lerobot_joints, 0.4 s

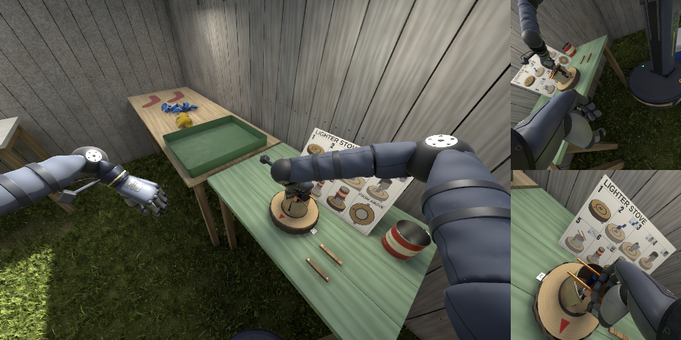R joints 95 31 -114 101 60 -92 130, 558 -202 139, 1 -2 -100, 55 -83 2, 0, tips 19 35 107, 19 51 108, 7 45 62, -10 43 55, -22 42 51. L joints 89 62 -98 88 125 -75 -85, 490 298 178, 1 3 -100, 23 97 3, 23, tips 15 -28 124, 21 -66 125, 4 -66 125, -12 -67 122, -27 -69 110. Torso joints 749. Base. Camera 134 -8 649, 75 -7 -65, -9 -100 0
{"right_j1.pos": 95.4, "right_j2.pos": 31.0, "right_j3.pos": -114.4, "right_j4.pos": 100.7, "right_j5.pos": 60.3, "right_j6.pos": -91.9, "right_j7.pos": 130.2, "right_grip.pos": 0, "right_thumb_x.pos": 19.1, "right_thumb_y.pos": 35.3, "right_thumb_z.pos": 106.6, "right_index_x.pos": 19.2, "right_index_y.pos": 51.1, "right_index_z.pos": 107.6, "right_middle_x.pos": 6.6, "right_middle_y.pos": 44.6, "right_middle_z.pos": 62.4, "right_ring_x.pos": -9.9, "right_ring_y.pos": 42.6, "right_ring_z.pos": 55.5, "right_little_x.pos": -21.9, "right_little_y.pos": 42.0, "right_little_z.pos": 50.7, "left_j1.pos": 88.7, "left_j2.pos": 61.9, "left_j3.pos": -97.6, "left_j4.pos": 87.8, "left_j5.pos": 125.4, "left_j6.pos": -75.4, "left_j7.pos": -84.6, "left_grip.pos": 24, "left_thumb_x.pos": 14.9, "left_thumb_y.pos": -27.6, "left_thumb_z.pos": 124.0, "left_index_x.pos": 21.3, "left_index_y.pos": -65.8, "left_index_z.pos": 125.1, "left_middle_x.pos": 4.3, "left_middle_y.pos": -66.1, "left_middle_z.pos": 125.1, "left_ring_x.pos": -12.4, "left_ring_y.pos": -66.6, "left_ring_z.pos": 121.5, "left_little_x.pos": -27.4, "left_little_y.pos": -69.2, "left_little_z.pos": 109.7, "t1.pos": 749.2, "forward.pos": 0.0, "left.pos": 0.0, "turn_left.pos": 0.0}

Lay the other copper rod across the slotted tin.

{"right_j1.pos": 95.5, "right_j2.pos": 32.5, "right_j3.pos": -115.0, "right_j4.pos": 102.8, "right_j5.pos": 57.4, "right_j6.pos": -89.7, "right_j7.pos": 128.6, "right_grip.pos": 0, "right_thumb_x.pos": 19.7, "right_thumb_y.pos": 40.8, "right_thumb_z.pos": 104.2, "right_index_x.pos": 21.1, "right_index_y.pos": 45.5, "right_index_z.pos": 103.2, "right_middle_x.pos": 6.6, "right_middle_y.pos": 45.0, "right_middle_z.pos": 63.3, "right_ring_x.pos": -10.5, "right_ring_y.pos": 42.1, "right_ring_z.pos": 55.7, "right_little_x.pos": -21.5, "right_little_y.pos": 42.0, "right_little_z.pos": 50.6, "left_j1.pos": 88.7, "left_j2.pos": 61.9, "left_j3.pos": -97.6, "left_j4.pos": 87.8, "left_j5.pos": 125.4, "left_j6.pos": -75.4, "left_j7.pos": -84.7, "left_grip.pos": 25, "left_thumb_x.pos": 14.8, "left_thumb_y.pos": -27.7, "left_thumb_z.pos": 124.0, "left_index_x.pos": 21.3, "left_index_y.pos": -65.9, "left_index_z.pos": 125.1, "left_middle_x.pos": 4.3, "left_middle_y.pos": -66.0, "left_middle_z.pos": 125.1, "left_ring_x.pos": -12.4, "left_ring_y.pos": -66.7, "left_ring_z.pos": 121.5, "left_little_x.pos": -27.3, "left_little_y.pos": -68.9, "left_little_z.pos": 109.4, "t1.pos": 749.3, "forward.pos": 0.0, "left.pos": 0.0, "turn_left.pos": 0.0}
